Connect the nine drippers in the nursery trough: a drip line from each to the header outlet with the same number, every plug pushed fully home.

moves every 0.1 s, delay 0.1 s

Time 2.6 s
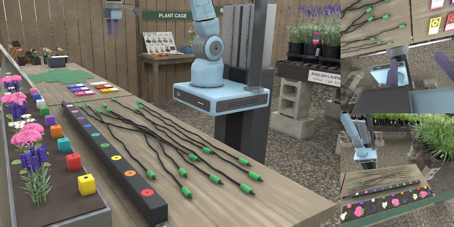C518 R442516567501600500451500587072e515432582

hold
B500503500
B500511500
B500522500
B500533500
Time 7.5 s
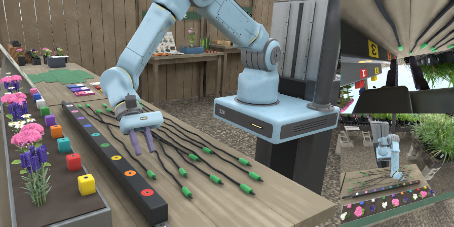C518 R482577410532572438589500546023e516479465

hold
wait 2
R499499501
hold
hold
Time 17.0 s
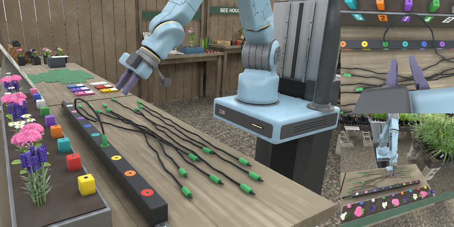C518 R466548447443578475437477574024e546446478

R477502545519487497500
R476504547522486495500
R475504552524486494500
R475503553524486493500e477507524
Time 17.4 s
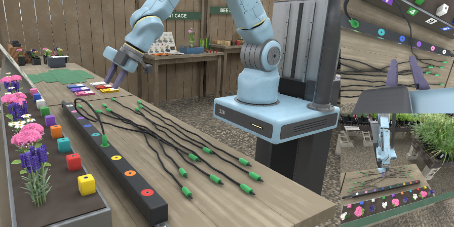C518 R455548468452587489421463549024e534445494

R475503552525486492500e478509517
R475503553525486491500
R475503553524486490500
R475503553523486489500
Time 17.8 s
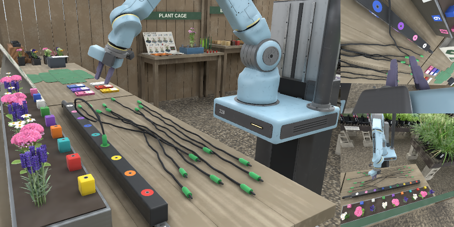C518 R444550491463592514409461516024e524448503

R474504554523485488500
R474506554522483489500
R473511554520482489500
R473520553518482489500
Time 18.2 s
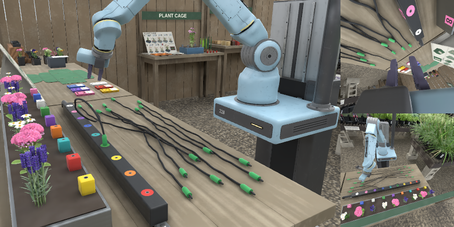C518 R433552515473589537404478483024e513456508

R475530548515482490500
R479540541512484492500
R482545534509486495500
R487540523504491498500
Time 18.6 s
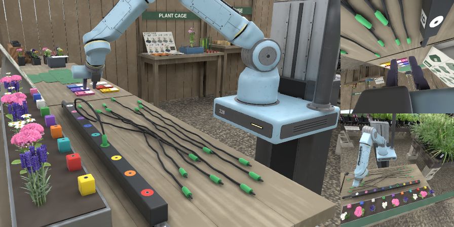C518 R422567535475584549410498457024e500469513

R493528513501497500500
R496514506
hold
hold
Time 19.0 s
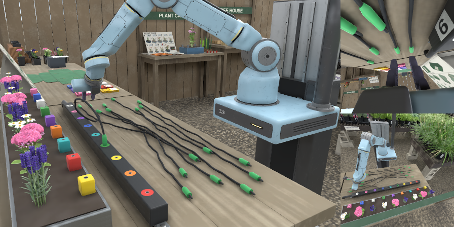C518 R419577540473583549412500452024e494479515

R501500499
R500502500
R499506506504499502500
R499511512508498504500
